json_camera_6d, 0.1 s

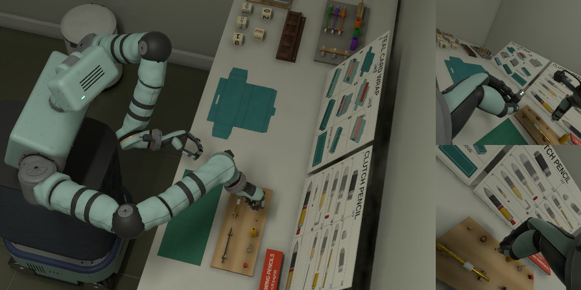R 100 171 1903, -2 53 84, 95 28 -15, 0, tips 13 32 104, 17 40 105, 3 47 106. L -62 23 1945, 75 66 -9, -63 65 -43, 10, tips 12 -27 105, 18 -50 105, 3 -49 105. Base. Camera 1777, 2 -53 -84
{"right": {"position": [0.100, 0.171, 1.903], "rotation": [0.315, -0.799, 0.513, 0.949, 0.277, -0.151], "gripper": 0.000, "thumb": [0.013, 0.032, 0.104], "index": [0.017, 0.040, 0.105], "middle": [0.003, 0.047, 0.106]}, "left": {"position": [-0.062, 0.023, 1.945], "rotation": [0.224, -0.377, -0.899, -0.628, 0.649, -0.429], "gripper": 0.010, "thumb": [0.012, -0.027, 0.105], "index": [0.018, -0.050, 0.105], "middle": [0.003, -0.049, 0.105]}, "base": [0.000, 0.000, 0.000]}

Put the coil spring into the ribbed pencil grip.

{"right": {"position": [0.071, 0.129, 1.894], "rotation": [0.420, -0.762, 0.492, 0.907, 0.366, -0.208], "gripper": 0.000, "thumb": [0.013, 0.037, 0.103], "index": [0.017, 0.040, 0.105], "middle": [0.004, 0.043, 0.104]}, "left": {"position": [-0.062, 0.023, 1.945], "rotation": [0.224, -0.377, -0.899, -0.628, 0.649, -0.429], "gripper": 0.000, "thumb": [0.013, -0.049, 0.096], "index": [0.017, -0.038, 0.100], "middle": [0.004, -0.039, 0.100]}, "base": [0.000, 0.000, 0.000]}
